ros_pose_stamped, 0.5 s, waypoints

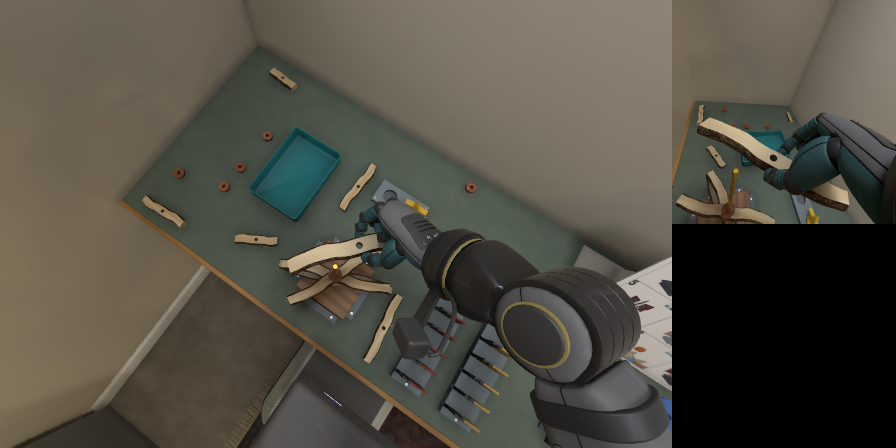R 407 223 352, -32 27 -91, 65 76 0, 9, tips 14 24 104, 14 52 105, 6 38 53. Base. Camera 334 216 729, 19 13 -97, 58 -82 0
pose: {position: {x: 0.4067, y: 0.2230, z: 0.3516}, orientation: {x: -0.337, y: -0.917, z: -0.073, w: 0.201}}
gripper: {position: 0.0085}
thumb: {thumb_x: 0.0136, thumb_y: 0.0239, thumb_z: 0.1042}
index: {index_x: 0.0143, index_y: 0.0519, index_z: 0.1052}
middle: {middle_x: 0.0058, middle_y: 0.0381, middle_z: 0.0526}
base: {forward: 0.0000, left: 0.0000, turn_left: 0.000}

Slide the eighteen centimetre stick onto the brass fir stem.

pose: {position: {x: 0.3921, y: 0.2357, z: 0.3367}, orientation: {x: -0.329, y: -0.919, z: -0.073, w: 0.203}}
gripper: {position: 0.0000}
thumb: {thumb_x: 0.0156, thumb_y: 0.0299, thumb_z: 0.1022}
index: {index_x: 0.0133, index_y: 0.0469, index_z: 0.1032}
middle: {middle_x: 0.0058, middle_y: 0.0377, middle_z: 0.0531}
